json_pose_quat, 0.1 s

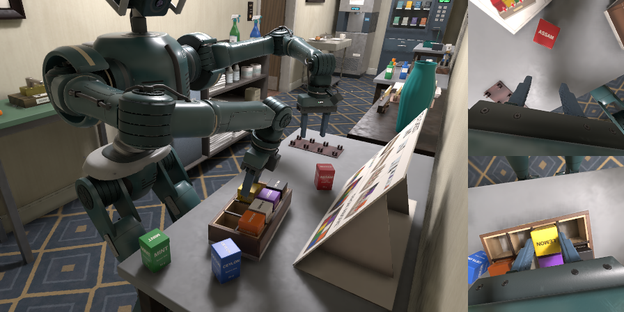R 393 -15 91, -24 -3 -97, -13 99 0, 46. L 439 291 147, 0 0 -100, -74 -67 0, 53. Base. Camera 732 -622 516, -48 76 -44, 84 55 2
{"right": {"position": [0.393, -0.015, 0.091], "rotation": [0.123, 0.062, -0.990, 0.008], "gripper": 0.046}, "left": {"position": [0.439, 0.291, 0.147], "rotation": [0.002, -0.914, 0.406, 0.000], "gripper": 0.053}, "base": [0.000, 0.000, 0.000]}

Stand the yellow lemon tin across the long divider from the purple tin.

{"right": {"position": [0.393, -0.015, 0.085], "rotation": [0.122, 0.063, -0.991, 0.008], "gripper": 0.041}, "left": {"position": [0.439, 0.292, 0.147]}}
